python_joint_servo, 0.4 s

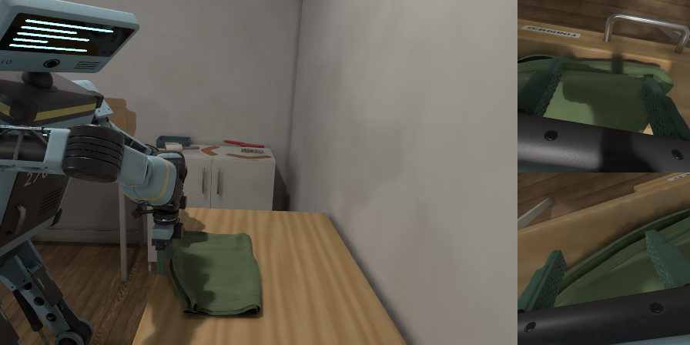R joints 118 8 -120 97 -87 61 -99, 433 -6 835, 0 0 -100, -10 100 0, 80. L joints 60 45 -53 124 57 -104 69, 379 215 834, 0 1 -100, -10 99 1, 79. Torso joints 441. Base. Camera 758 -954 1370, -9 96 -26, 99 11 6
right.servo_j([2.062, 0.139, -2.089, 1.685, -1.527, 1.059, -1.729])
right.gripper.move(0.080)
left.servo_j([1.043, 0.789, -0.933, 2.165, 1.001, -1.814, 1.204])
left.gripper.move(0.079)
torso.move(0.441)
base.move(0.000, 0.000, 0.000)

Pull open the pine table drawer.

right.servo_j([2.066, 0.146, -2.091, 1.699, -1.532, 1.056, -1.721])
left.servo_j([1.044, 0.785, -0.935, 2.174, 0.998, -1.821, 1.213])
base.move(-0.010, -0.015, 0.043)
